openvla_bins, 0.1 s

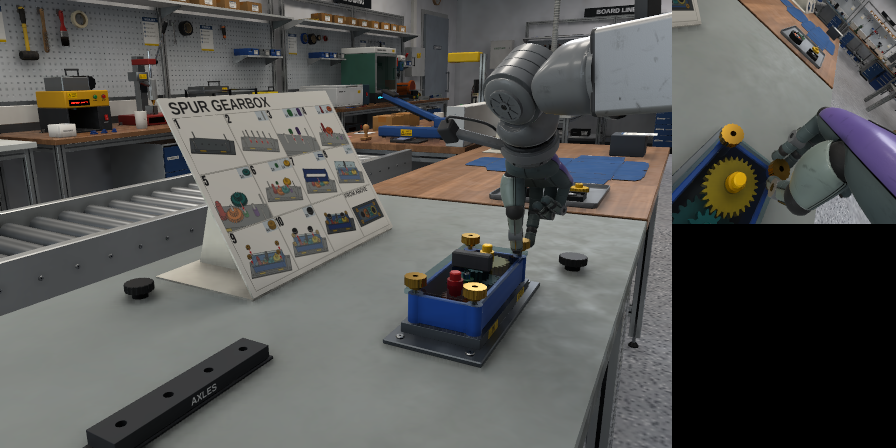R 245 20 741, 1 97 25, 51 -22 83, 17, tips 15 31 122, 24 62 123, 6 63 123, -8 28 65, -17 30 57. Base. Camera 1137, -2 -97 -25

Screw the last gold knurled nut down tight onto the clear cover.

128 128 128 128 168 138 5 128 128 128 128 128 128 128 128 128 128 128 128 128 128 128 128 128 128
